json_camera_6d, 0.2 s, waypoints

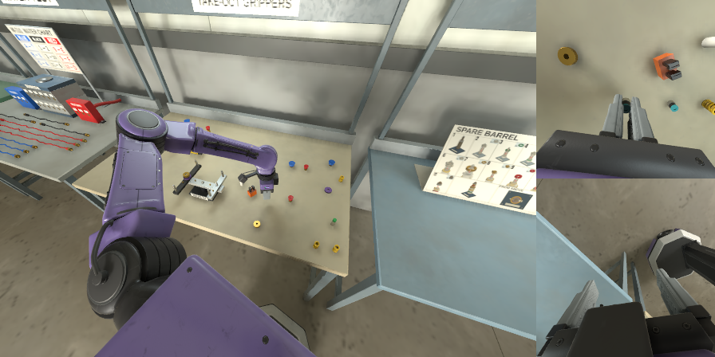R 525 351 287, 0 66 75, -75 50 -44, 94. L -7 68 752, 1 66 75, -9 -75 66, 13. Base. Head 34 48. Camera 669, 0 -66 -75
{"right": {"position": [0.525, 0.351, 0.287], "rotation": [0.663, 0.559, -0.498, -0.748, 0.498, -0.438], "gripper": 0.094}, "left": {"position": [-0.007, 0.068, 0.752], "rotation": [-0.996, 0.071, -0.055, -0.090, -0.747, 0.659], "gripper": 0.013}, "base": [0.000, 0.000, 0.000], "head": [0.597, 0.844]}

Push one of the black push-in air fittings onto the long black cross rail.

{"right": {"position": [0.524, 0.351, 0.287], "rotation": [0.663, 0.558, -0.499, -0.748, 0.498, -0.438], "gripper": 0.094}, "left": {"position": [-0.070, 0.048, 0.745], "rotation": [-0.959, 0.209, -0.191, -0.283, -0.717, 0.637], "gripper": 0.000}, "base": [0.000, 0.000, 0.000], "head": [0.597, 0.844]}
